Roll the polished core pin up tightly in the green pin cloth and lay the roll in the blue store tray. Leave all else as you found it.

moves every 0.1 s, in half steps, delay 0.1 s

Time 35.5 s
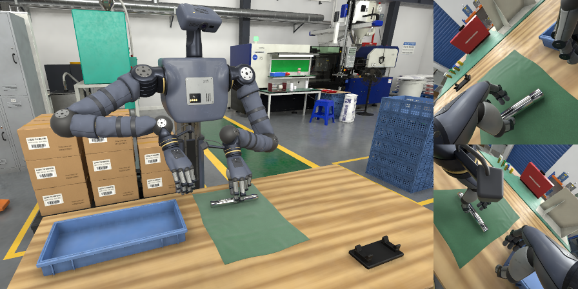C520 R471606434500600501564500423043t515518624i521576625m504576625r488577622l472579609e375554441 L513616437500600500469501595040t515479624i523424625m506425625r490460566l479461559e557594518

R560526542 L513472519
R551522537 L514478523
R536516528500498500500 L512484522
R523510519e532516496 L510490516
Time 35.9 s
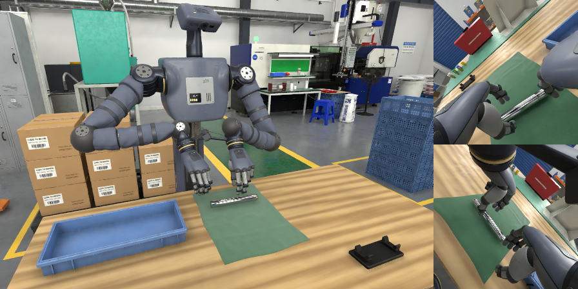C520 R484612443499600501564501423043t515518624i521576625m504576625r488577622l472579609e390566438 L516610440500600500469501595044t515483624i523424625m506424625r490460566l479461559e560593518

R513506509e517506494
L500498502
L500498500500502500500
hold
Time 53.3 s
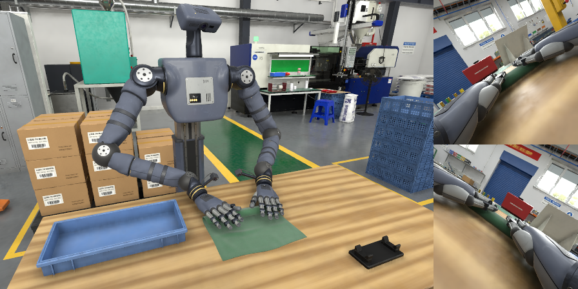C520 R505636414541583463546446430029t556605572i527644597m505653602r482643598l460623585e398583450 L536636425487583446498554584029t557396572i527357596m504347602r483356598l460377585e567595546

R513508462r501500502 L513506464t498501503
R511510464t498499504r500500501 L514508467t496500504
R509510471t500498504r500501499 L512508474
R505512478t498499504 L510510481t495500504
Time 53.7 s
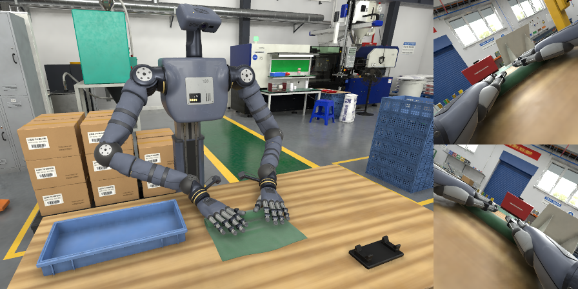C520 R508635408542583463546446430029t557604573i527644597m505653602r482644599l460623585e400582448 L538635418487583446498554584030t558396573i527357596m504347602r483356598l460377585e568594539

Rt497499504
Lt497501504
R499516496t496499504 Lt497501504
hold
R497508497t500497504e500496494
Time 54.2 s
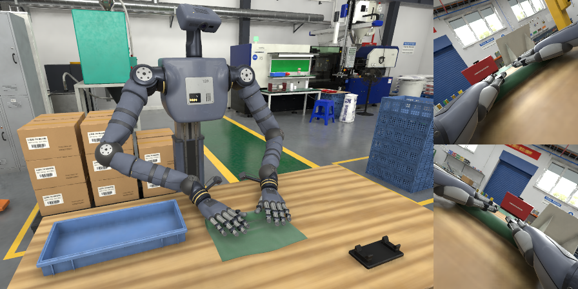C520 R509635406542583463546446430029t555605573i527644597m505653602r482645597l460623585e402582447 L538635417487583446498554584030t557396574i527357596m504347602r483356598l460377585e569593537

R498492499t500497504e496490491
R492482518e485492498 Lt497502504
R480480553t501499502e472498511
R472488575t501501498e466504521 Lt496501505
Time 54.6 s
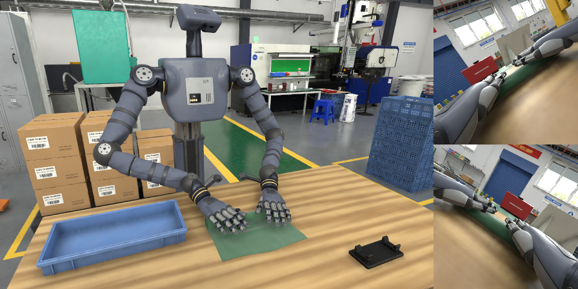C520 R508633408541584464546447429031t554602577i527644597m505653602r482645597l460623585e400580446 L538635416487583446498554584029t556396574i527357596m504347602r483356598l460377585e569593537

R473500579t501502497e470510528
R480516561e480514528 L503508503
R489530530e495514520 L503494503
R498530507e502510510 L497484521
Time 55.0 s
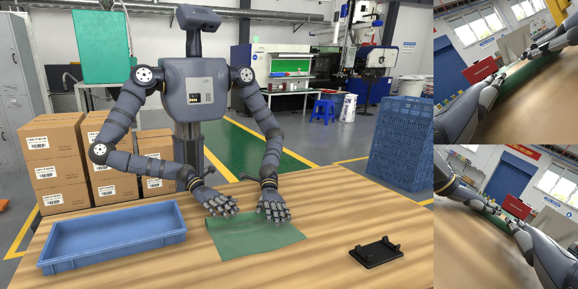C520 R502633423540584463546447429030t556604575i527644597m505653602r482645597l460623585e394582451 L538634417487583446498554584029t555396575i527357596m504347602r483356598l460377585e569593537

R502518501t501500500 L484480552t499501502
R499512504r500497504 L474486575t501500499e498502566
Rt499500500r500496506 L469498580t502499498e490504573
Rm500498503r500495507 L477514562t502499496e480508561
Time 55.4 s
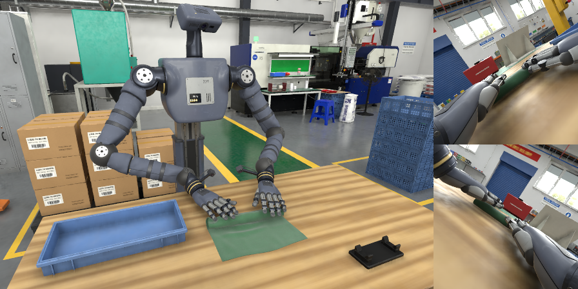C520 R501636424541583462546446430031t557603575i526644596m504655600r482648593l460623585e394584453 L535631426488584447498553585031t553397578i527357596m504347602r483356598l460377585e571592546

Rr500494508 L490530532e476512535
R502508493 L497530503t501499499e482510509
R505508486m500497503r500494507 L503520487t499499499e491506490
R509508477m500497503r500494507 L509512477t496498500e501502479
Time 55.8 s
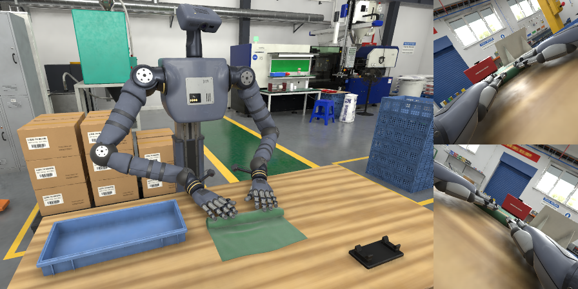C520 R501636424541583462546445430030t555604575i526644596m504655601r482649593l460623585e394584453 L532635435488584446498554584030t556397575i527357596m504346601r483353595l460377585e566594554

R512510468r500493507 L512510468t500500499r500504504e509498469
R515510461r500491509 L513508464t501500500r499504505e513496462
R515510461r500491509 L515508463i500500501m500502503r499504505e513494462
R515508463i500499502 L513508464i500501502r499504505e513494462
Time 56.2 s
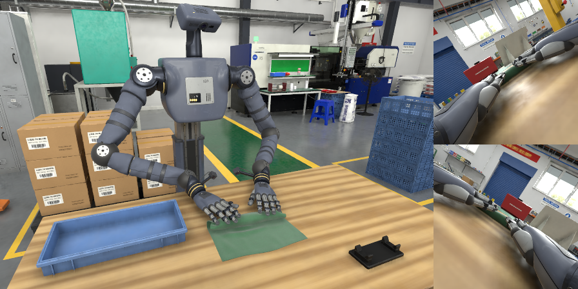C520 R504636418541583461546445430030t555604575i527645596m504653602r482645596l460623585e396583451 L534636429488583446498554584030t555396574i527356595m504346601r483353595l460377585e566595549

R513508464 L513508462m500502502r499505506
R513508464i501498502r500495506 L515506463
R515506463i501500500m500501499l500499500 L515506463r499505505
R515506463i500499500r500497504 L515506463i500501501m500499499
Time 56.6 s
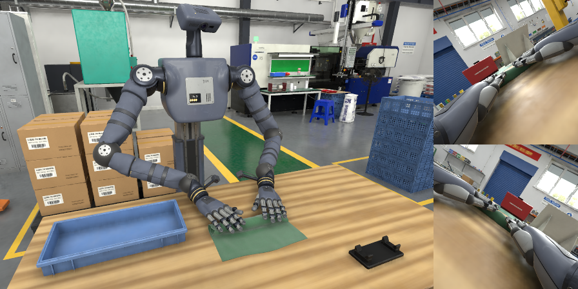C520 R506636410540583462546446430029t555604575i527644597m504652604r482642600l460623585e400582448 L537636421488583446498554584029t556396574i527356596m504348603r483355597l460377585e568594542

R515506463r501499502l500500499 L515506463
R515506463m500501499r501500501e521492484 L515506463i500501501m500499499r499501501
R515506463r501500500l500501500e523492484 L515506461r499500500
R515506463r501500500l500500501e521494486 L515504461r499499500
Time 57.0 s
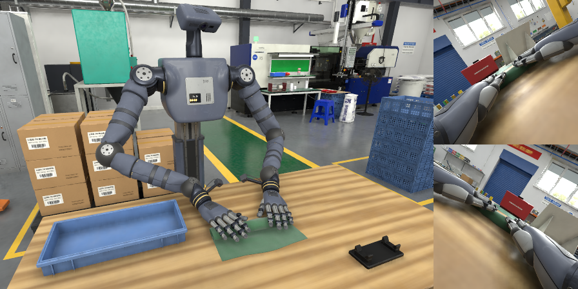C520 R509636402540583462546446430029t556604574i527643597m504653602r482642601l460622585e403581446 L540636413488584446498554584029t556396574i527357597m505347602r482358600l460377585e569592534

R515508461r501500499l500500501e524496488 L515506461i500500499r500499499
R515508461r500501498e524494488 L515506461i500499499r500499499
R515508461t500499503r500502497e526494487 L515506463i500499499
R514510459t500498504r500503497l500501498 L517508463t499501503r501498498
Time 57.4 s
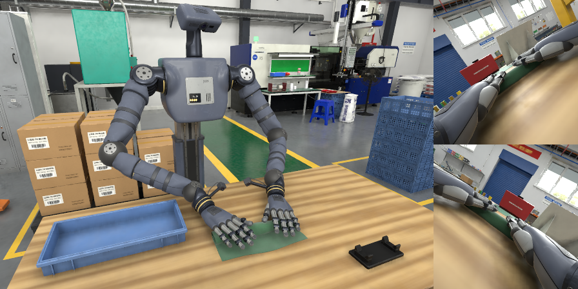C520 R512636395541583463546446430028t555605572i527643597m504654602r483642600l460623585e407580443 L542636406488583446498554584028t557395572i527357597m504347602r482357599l460377585e570590526

R515510461 L517508461t498501504
R511512464t499498505 L516508465t499502504
R511512470t500497505l500501499 L513512472t497501503
R507514480 L512514481t497501504
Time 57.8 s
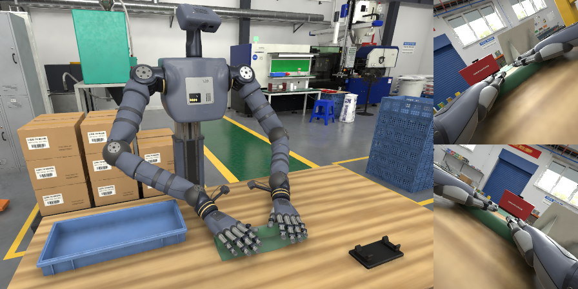C520 R515635387542583463546446430028t556605573i527643597m504654602r483645597l460622586e412579441 L545635398487583446498554584029t557396573i527357597m504347602r482355597l460377585e570588519

Rt500497504
Rl500502498 Lt498502504
Rt501498503
hold
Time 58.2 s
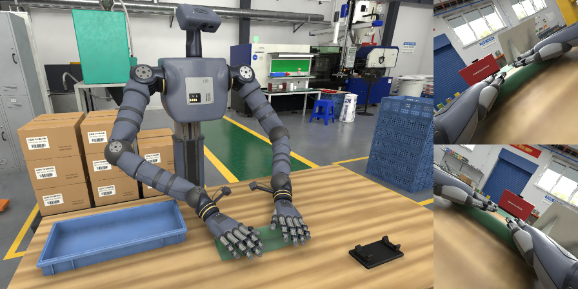C520 R516634385542583463546446429029t554604575i527643597m504654602r483645597l460623585e413578440 L546634396487583446498554584029t556396574i527357597m504347602r483355597l460377585e570587517

R501516498
R500504498 Lt499502504
R498488507t501498502
R488482534e470490497
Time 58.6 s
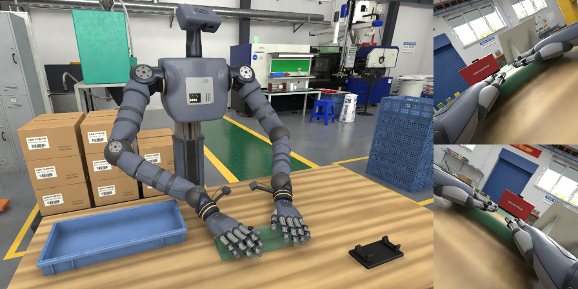C520 R516634385541583463546446429030t556603575i527643597m504654602r483645597l460624585e413578440 L546634396487583446497554584029t555396574i527357597m504347602r483355597l460377585e570587517

R478482566t500500499e456496507
R469494582t499502498e453506518
R472508577e461514524 L504514501
R484524550e481516521 L503502503
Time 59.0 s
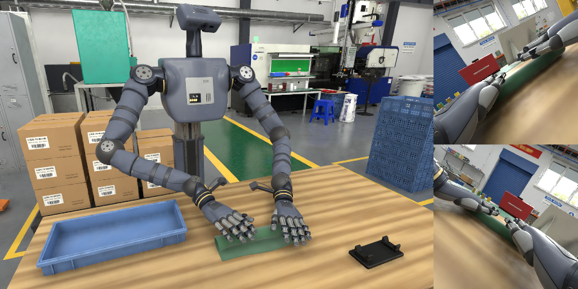C520 R511631398540584463546447429030t556603576i527643597m504654602r483645597l460624585e405578442 L546634396487583446497554584030t555396574i527357597m504347602r483355597l460377585e570587517

R496532517e500514515 L501488510
R500526502t501500499 L491482537
R500514502 L476482568t500499500
Rt500500499i500500501r499497503l499500499 L470492586t501498497
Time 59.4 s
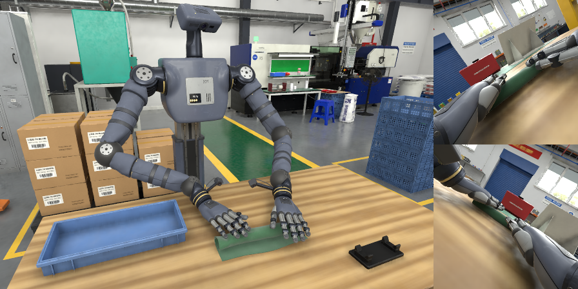C520 R509636404540584463546446430030t556604575i527644596m504654601r483647594l460624584e402581445 L545632399488584447497553585031t554398578i527357597m504347602r483355597l460377585e573587520

Rt499500500m500499501r499496504 L471506580e497520575
Rr500496505 L482524550e488518549
R501508496i500499501r500496505l500501498 L494532516t499499499e482514519
R503508489i500499502m501499502r500495506l500501498 L500526494e486508495
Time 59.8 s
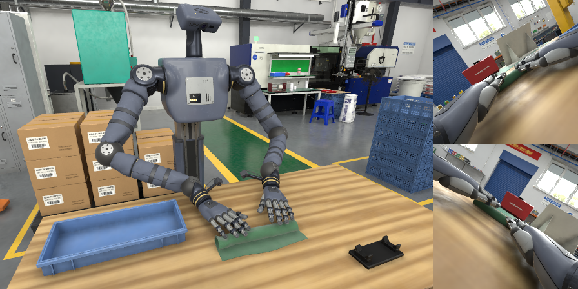C520 R509636405541583462546446430030t555604574i527644596m504654601r482647594l460622586e403581446 L540633415488584447498553585030t555396575i527357597m504347602r483355597l460377585e572591535

R506508482r500494507l500501497 L506516482t501500500r500502502e494502485
R510508473i500498502m500498502l500502496 L510512473t499500500e499496473
R513508464m500499500l500503495 L513510464r500504505e503492464
R514510459m500499501r499495506l499503493 L515508461t497499500r500505505e504488460
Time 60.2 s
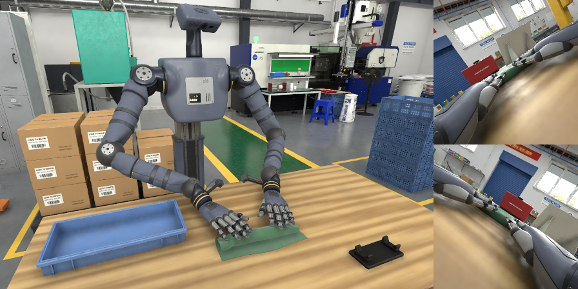C520 R510636401541583462546445430030t555604574i527644596m504654602r483646596l460622586e404581445 L540635412488583446498554584030t556396574i527355596m504346601r482352594l460377585e570592533

R515510461m500499500l499504493 L515508461t501500500i499502502m500501501r500505506e504488460
R513508464m500500501l499503493 L515508461t501500500i499502503e502488460
R513510462l500499501 L515508461t502501500e502486460
R515510461r500495506l501498504 L517508461t501500500i500502502r499504505e502484458
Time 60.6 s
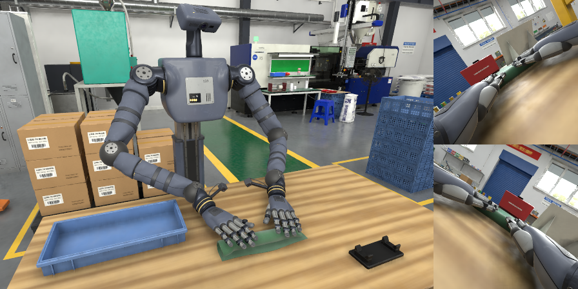C520 R513635393541583462546445430029t555604574i527643597m504653602r482645597l459626579e409579442 L543635404488583446498554584030t556396575i527356596m505347602r483355596l460377585e570590525

R515510461m500499500 L517508461e500486459
R515510463i500500499l501498503 L517508461t499500500i500502502e498486459
R515510463i500501499m500500499r500496503l500498503 L515508461t498499500r499502502e496484460
R515510463m500500499r500498502 L515506461t496499500
